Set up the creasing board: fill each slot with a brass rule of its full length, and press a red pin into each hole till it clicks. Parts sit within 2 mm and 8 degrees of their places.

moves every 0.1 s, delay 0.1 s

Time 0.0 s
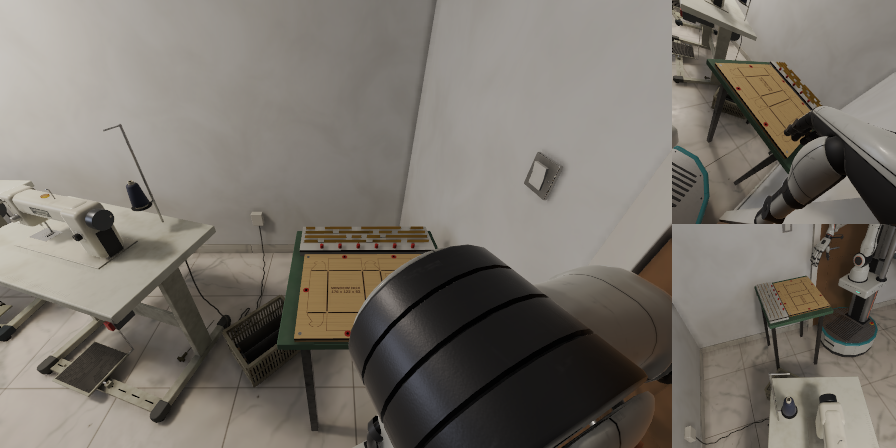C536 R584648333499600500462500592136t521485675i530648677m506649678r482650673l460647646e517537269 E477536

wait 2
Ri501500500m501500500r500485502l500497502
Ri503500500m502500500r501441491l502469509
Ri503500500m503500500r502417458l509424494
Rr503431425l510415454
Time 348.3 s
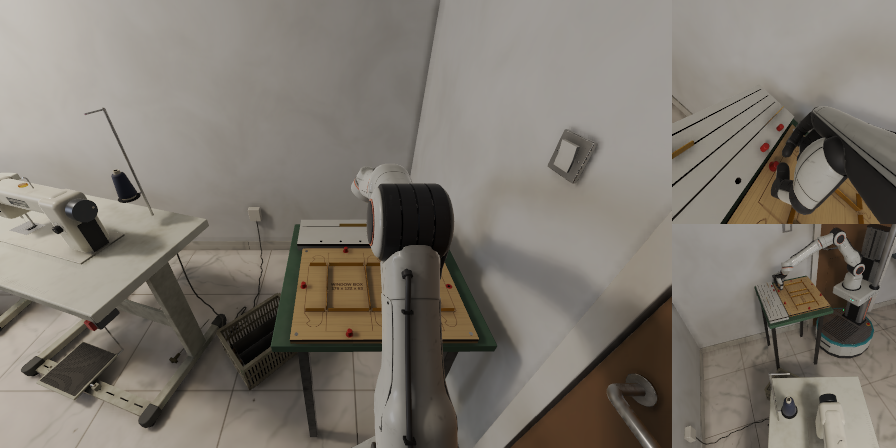C536 R552658436500600500598500519004t524548653i525585656m509563594r486560583l469558575e522557328 E477536

R503494515t500499501i500501501m500498506
R504498520m500500503r500499506l500500502
R503503517m499501503r500500503l501500502
R502506511r500500503l501500502
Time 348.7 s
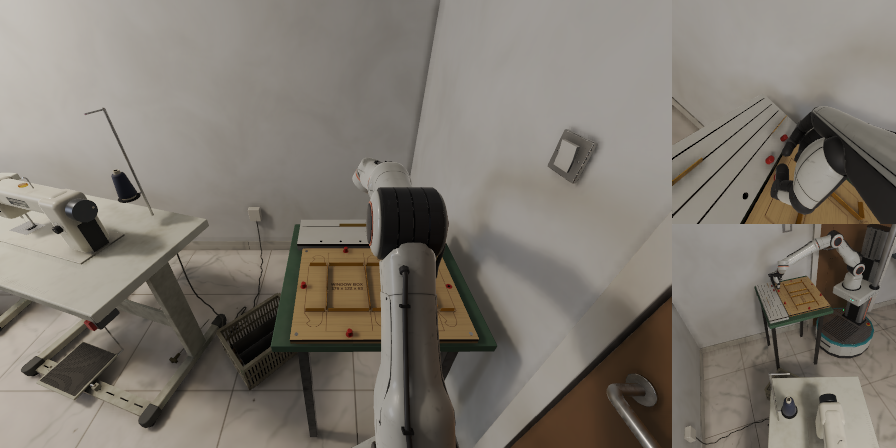C536 R554657444500600499598500518005t524547654i525586657m509561603r486557592l469556580e522562334 E477536

R501509505m500501503l501500502
R500511501l500500502
R500511499l500500503
R500509499
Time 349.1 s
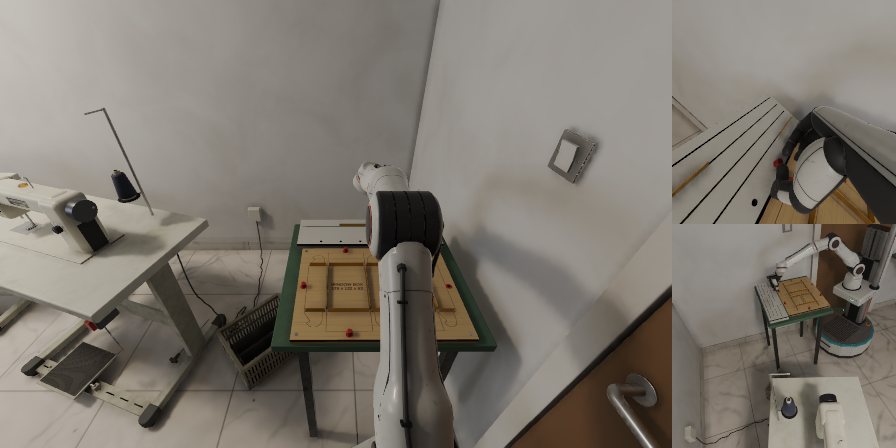C536 R554662446500600499598500519006t524547654i525587657m509562605r486557594l469556583e522564337 E477536

R500507499
R500504499
hold
hold
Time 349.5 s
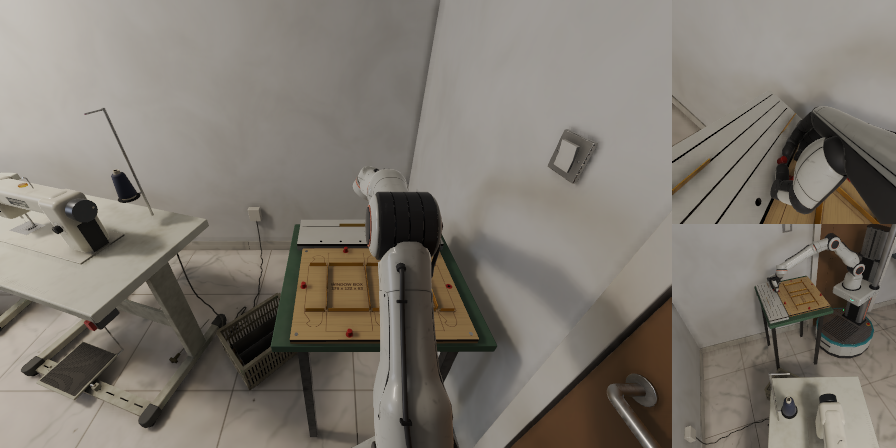C536 R554664446500600499598500518006t524547654i525587657m509562605r486557594l469556584e522565337 E477536

hold
Rt500505500i500495500
hold
Ri500494499
Rt500498500i500499499
Rt501506496i502491495m500500498r500500498l501500499
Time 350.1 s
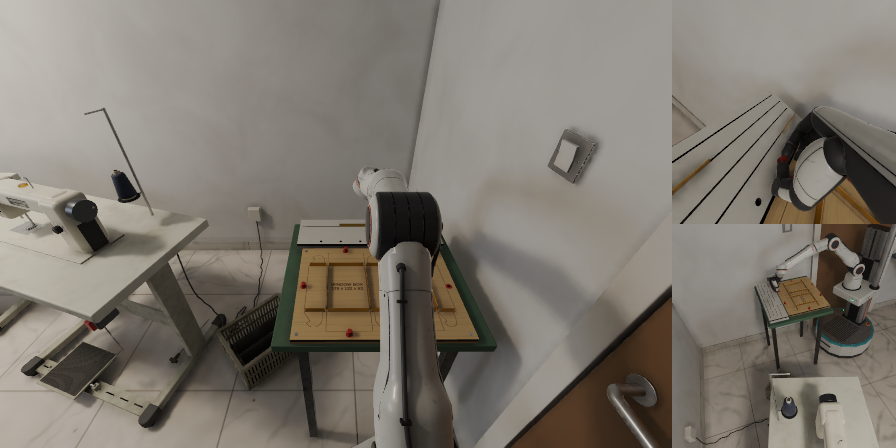C536 R554664446500600499598500519000t524551655i525583657m509562605r486557594l469556584e523565337 E477536

Rt502516492i503484491m500499495r500500496l501501496
Rt503522489i504479488r500500496
Ri504481489m500500495r500500496l501501496
Rt503521490i504480489m500500495r500500496l501501497
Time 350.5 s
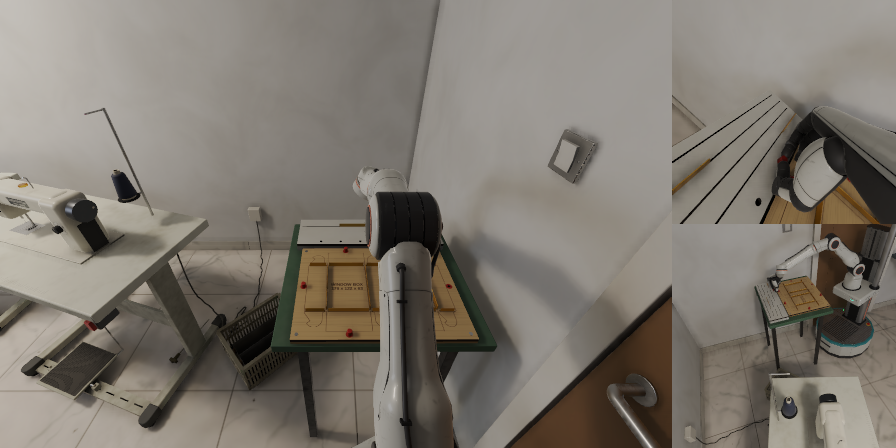C536 R554664446500600499598500518000t524552653i527580656m509561601r486557590l470557581e522565337 E477536

Rr500500496l501501497
R500497499t504521489m500500496r500501496l500501497
R500494499i504480488m500500496r500501496l500500497
R500488499m500500496r500501496l500501497
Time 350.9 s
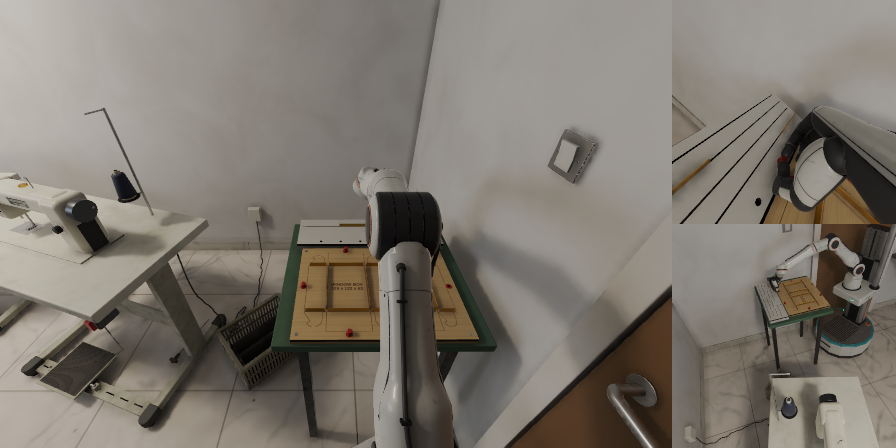C536 R554663446500600499598500518000t524552653i526580656m509561595r486558585l470558576e523564337 E477536

R500482499m500501496r499501496l500501497
R501481496
R504487491500498500500m500502498r499502498l500501498
R510493483500496500500
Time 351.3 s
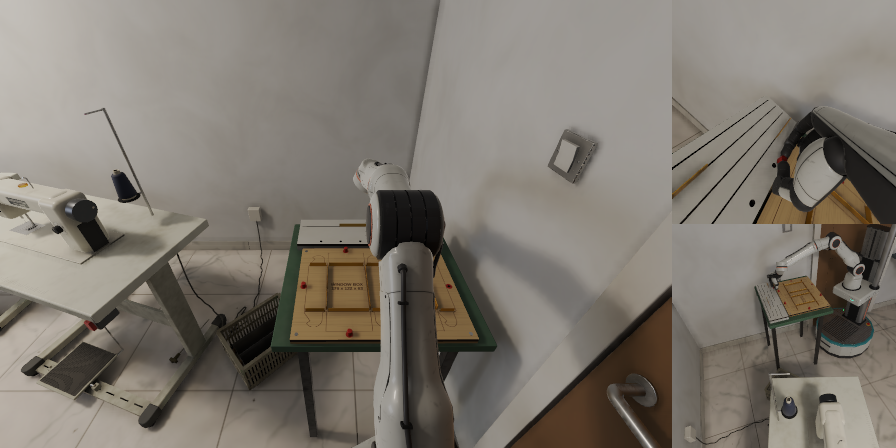C536 R554657445500600499598500519000t524552653i527580656m509562591r486558581l469559573e523563335 E477536

R516496472500495500500
R521498463500493500500m500501499r500502499
R524499457500492500500
R525499455500492500500
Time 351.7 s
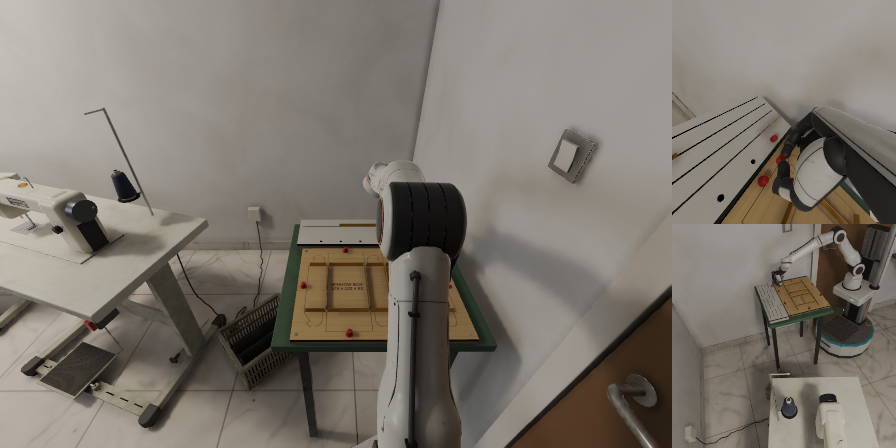C536 R564652432500600499597500525000t524552654i527580656m509564590r485560580l469560572e528550322 E477536

R526499455500491500500
R525499457500491500500
R526499456500492500500
R525499457500493500500
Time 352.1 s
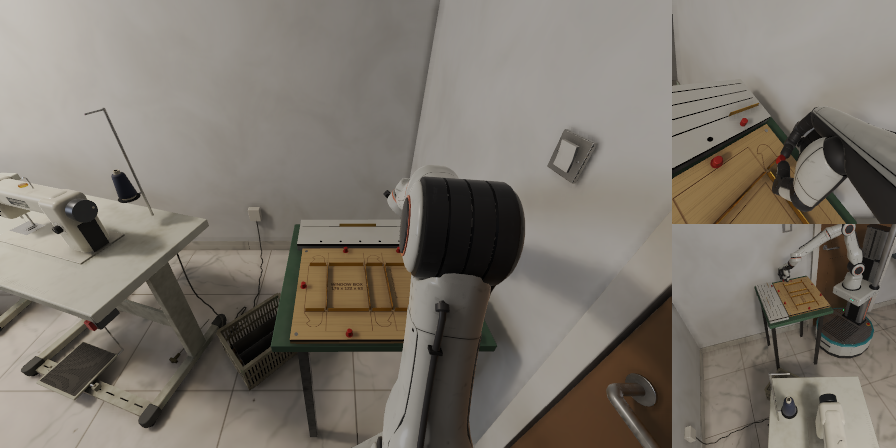C536 R573656413500600500591500541000t524553654i527580656m509564589r486561579l469560572e529542302 E477536

R523499461499493500500
R517501469499494500500
R511504479499496499500
R506508489
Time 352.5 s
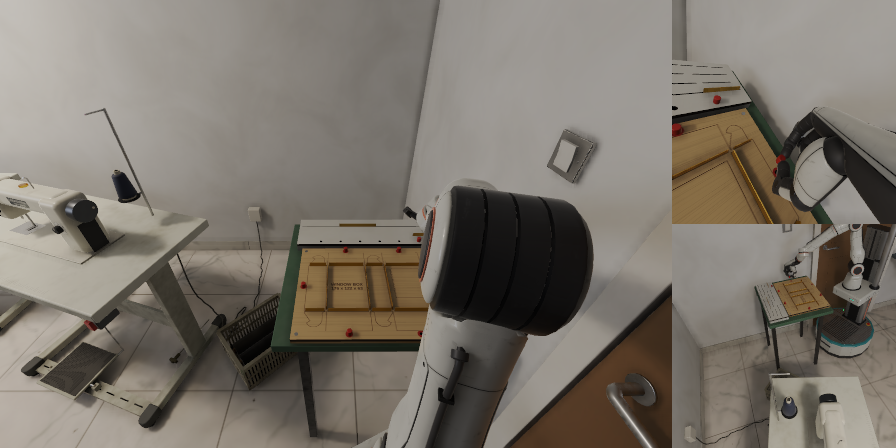C536 R582656399499600500587501550000t524553654i527580656m509564589r486561579l469560572e529540292 E477536

R502511497500500500500
R500511500
R500508500t505521488
R500504499
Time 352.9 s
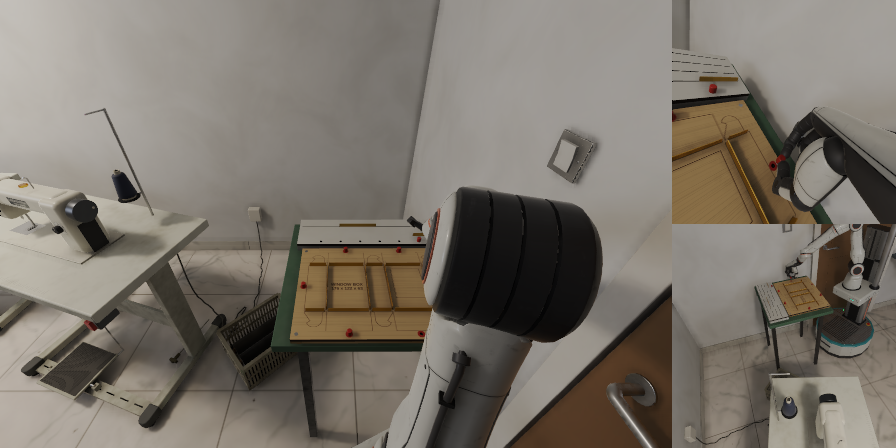C536 R584661397499600500586501551000t524553654i527580656m509564589r486561579l469560572e530540293 E477536

hold
hold
hold
R501503499
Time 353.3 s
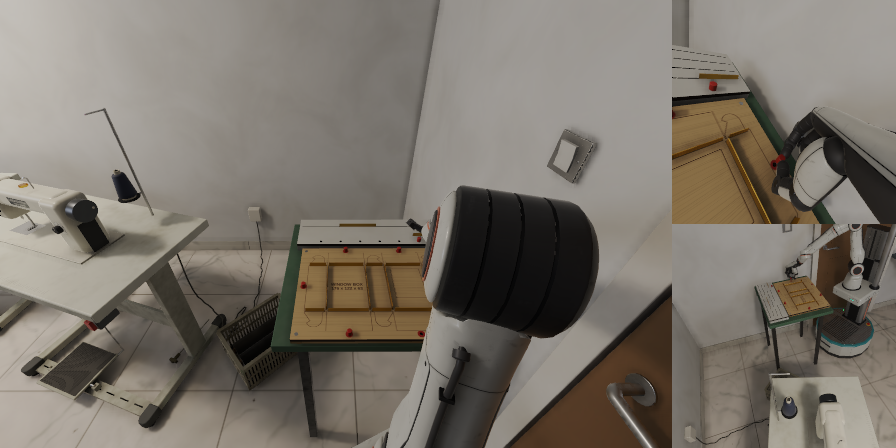C536 R584661397500600500586500551000t525552654i527580656m509564589r486561579l469560572e530540293 E477536

R501507498
R501508498
R500506499
R500505499
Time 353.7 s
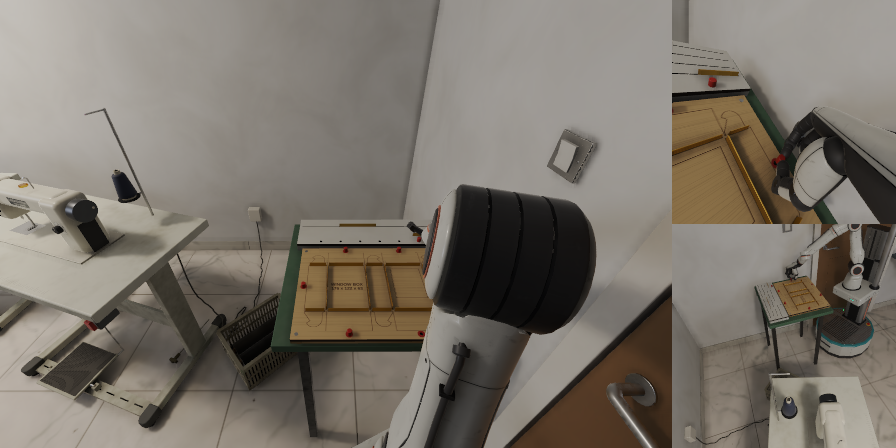C536 R584664396499600500586501551000t525552654i527580656m509564589r486561579l469560572e530540294 E477536

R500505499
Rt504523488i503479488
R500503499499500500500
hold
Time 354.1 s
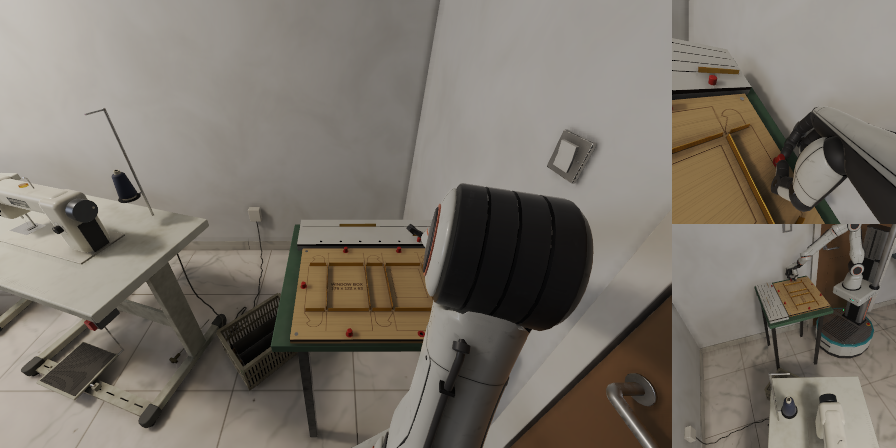C536 R584665396500600500586500551000t526553654i527580656m509564589r486561579l469560572e531540295 E477536

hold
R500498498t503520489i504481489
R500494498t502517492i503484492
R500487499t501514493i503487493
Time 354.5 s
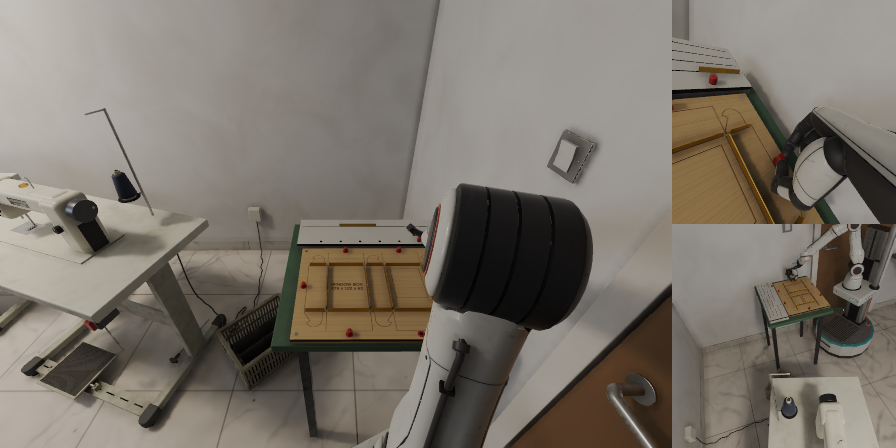C536 R584665396499600500586501551000t527553654i526580656m509564589r486561579l469560572e530540295 E477536

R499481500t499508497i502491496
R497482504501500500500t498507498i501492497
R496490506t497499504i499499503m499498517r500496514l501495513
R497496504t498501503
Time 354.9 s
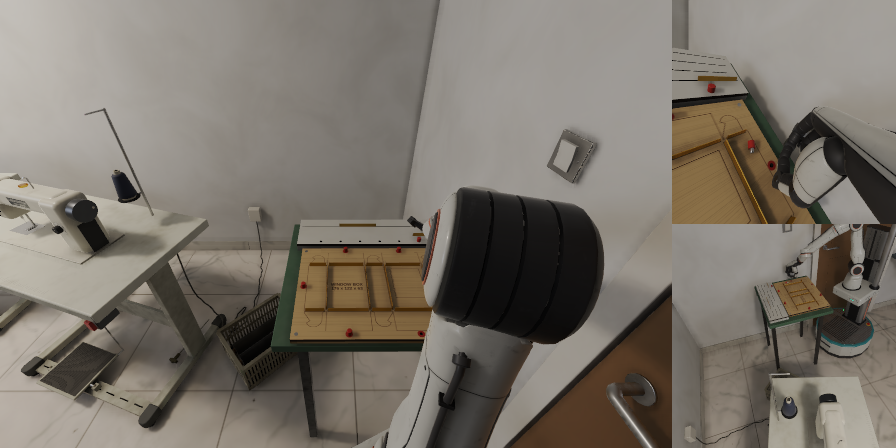C536 R584659397500600500586500551000t527559652i528574655m509564589r486561579l469560572e529539292 E477536

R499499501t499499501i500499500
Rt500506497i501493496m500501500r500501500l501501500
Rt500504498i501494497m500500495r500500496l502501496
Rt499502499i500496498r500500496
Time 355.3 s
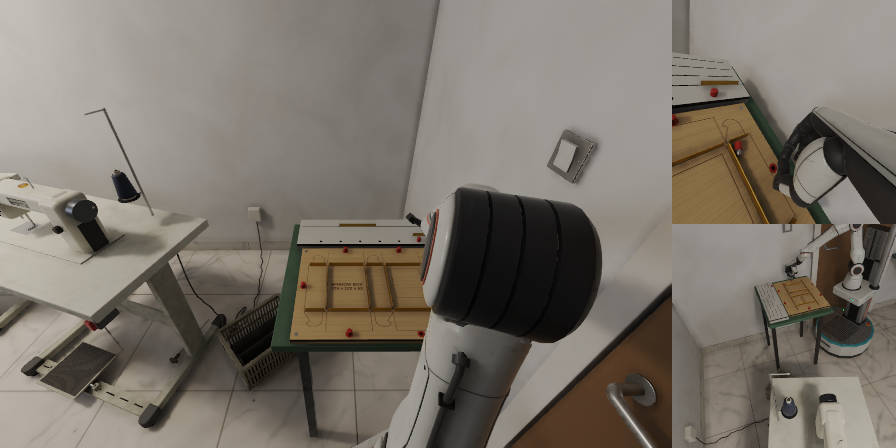C536 R583658398500600500586500551000t525558654i527575657m509562603r486558592l470556583e529540292 E477536

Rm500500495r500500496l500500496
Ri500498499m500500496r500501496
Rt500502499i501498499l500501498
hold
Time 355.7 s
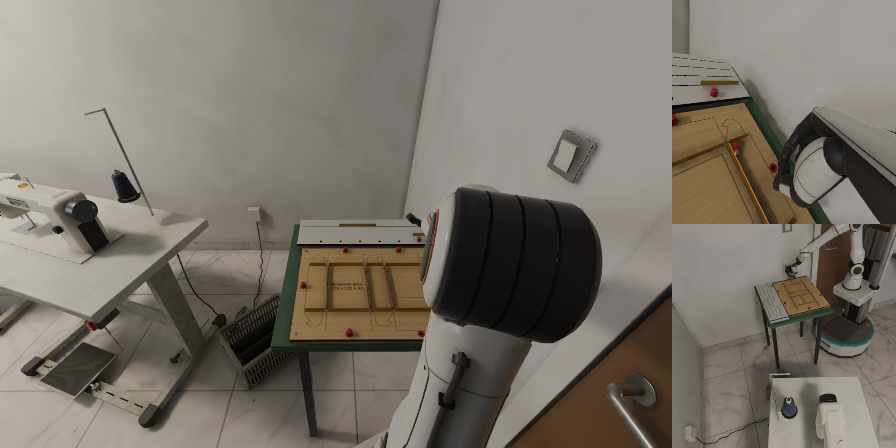C536 R583658398500600500586500551000t525557654i526574657m509562597r486558586l470556579e529540292 E477536

R499499501500502500500t499499499i500500499m500500501r500500501l500501500
R498499502500504500500t499495500i499506499m500500503r500500503l500500502
R496499505500508501500t499491500i498510499r500499507l500500504
R494500508500513502500i499510500m500500503r500499507
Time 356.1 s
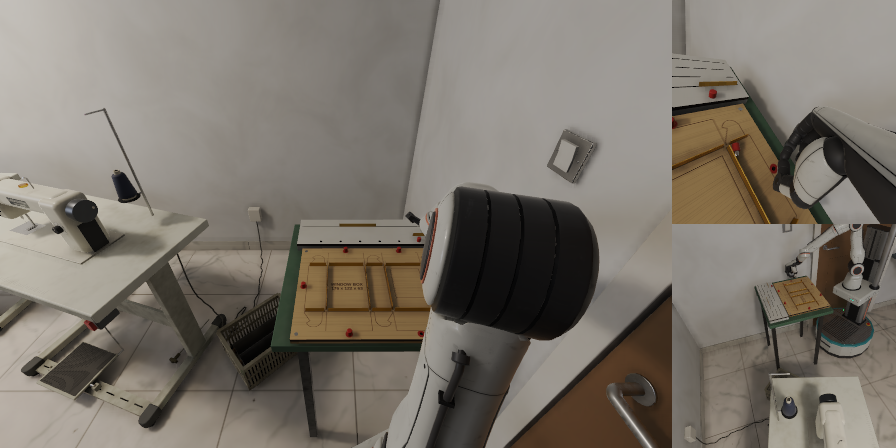C536 R582658399499600500588501547000t524554654i526578656m509562599r486558588l469557579e529540294 E477536

R493500511500516502500m500500503r500499504l500500502
R492500513499518503500m500500503l500500502
R491499513499518503500m500500503
R491500512499518503500m500500503l501499502
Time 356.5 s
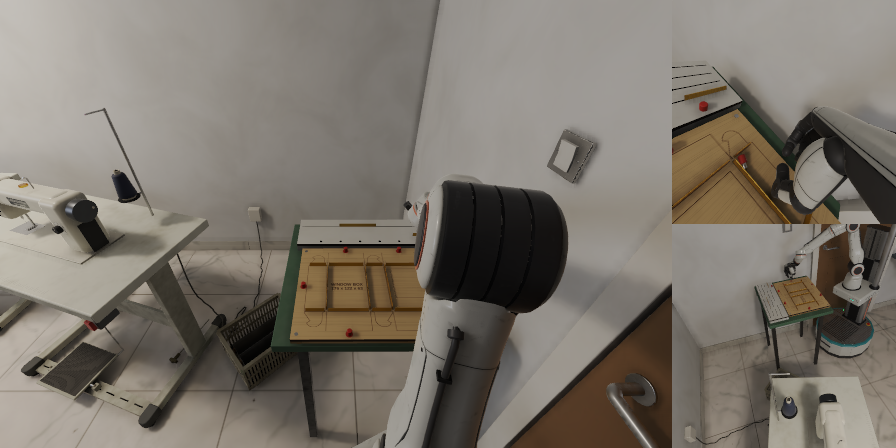C536 R580658403496600501596504526005t524548654i526586657m509562602r486557593l469557583e530542301 E477536

R492500512499518502500t501501500
R492500513500518502500
R492499512500518503500
R492500512499518503500
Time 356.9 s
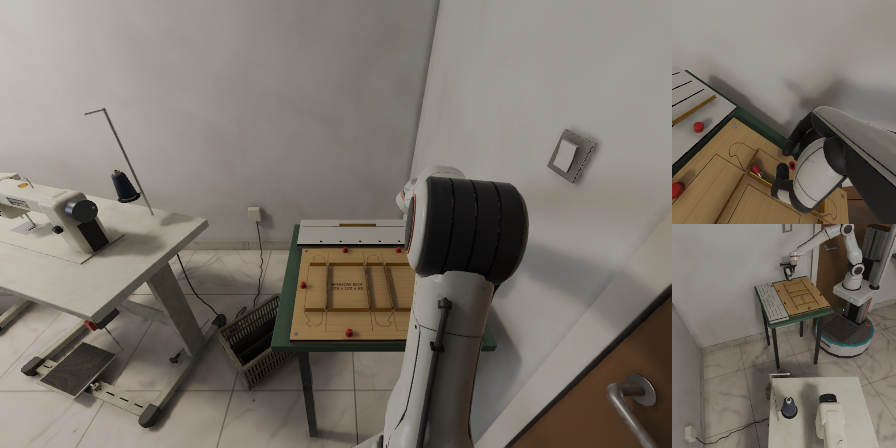C536 R576658409493600502600507498004t524548654i526586657m509562605r486557594l470556584e530546311 E477536

R493504511499517503500
R493509510500516503500
R495510507500511502500
R497508505500507501500
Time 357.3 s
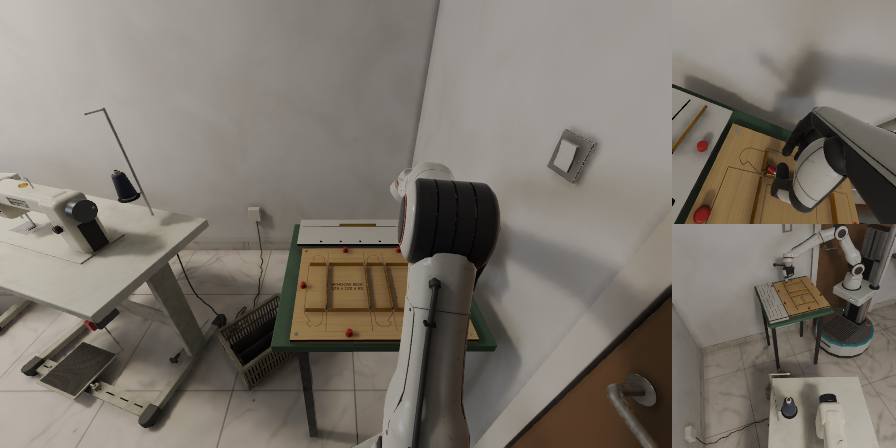C536 R572660414490599503595511472004t525549654i526586657m509562605r486557594l470556584e530552321 E477536

R499504502
hold
hold
hold
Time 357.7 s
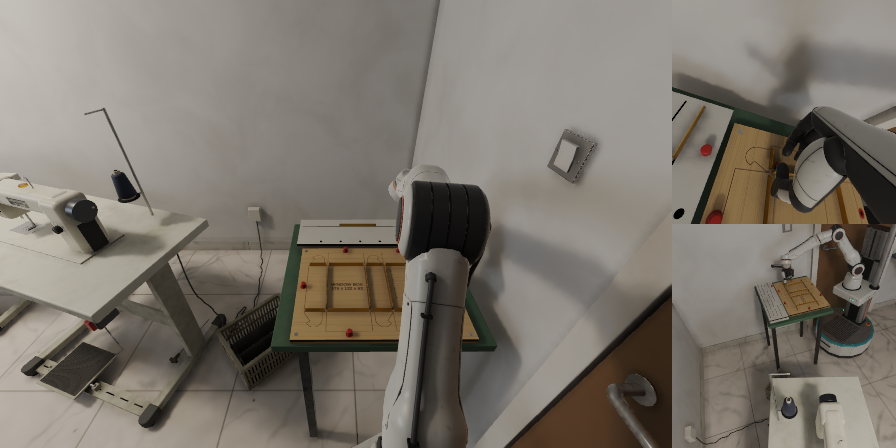C536 R571662415489599504593511466004t525549654i526586657m509562605r486557594l470556584e531554324 E477536

R500501498
R501503498
R501504498500500501500
R500504499
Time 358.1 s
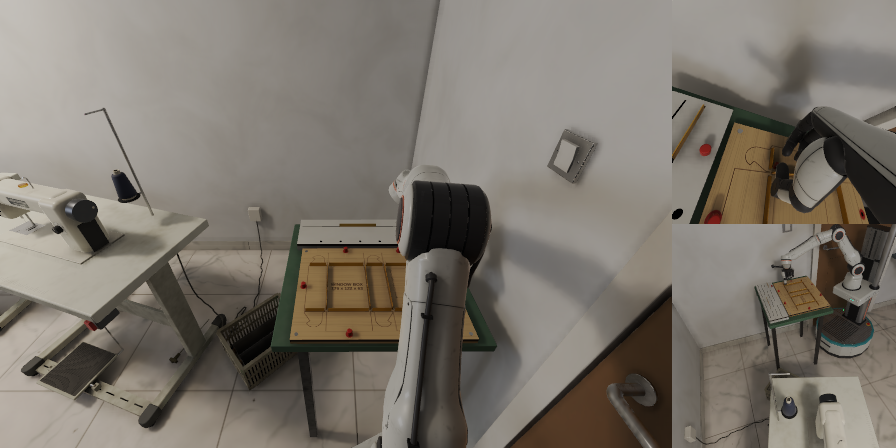C536 R572663415489599504593512466004t525549654i526586657m509562605r486557594l470556584e531554325 E477536

R500503499
R500502499
R500501499
R500499499
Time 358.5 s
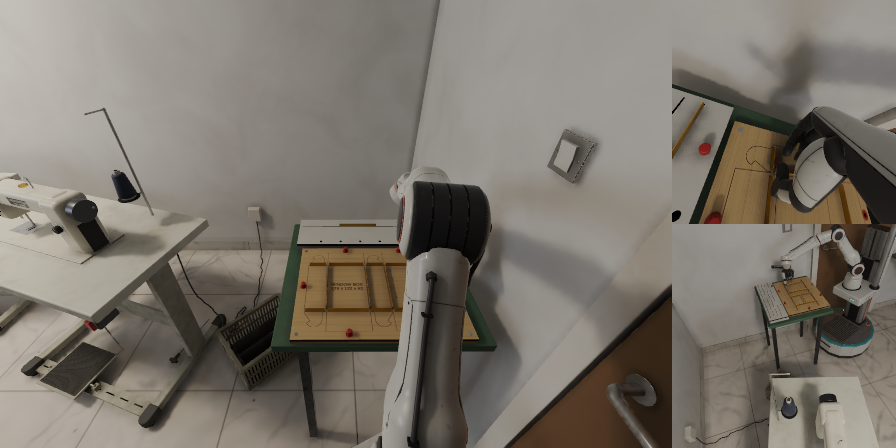C536 R572665415488599504593512466004t525549654i526586657m509562605r486557594l470556584e531555325 E477536

hold
hold
Rt500500501
hold
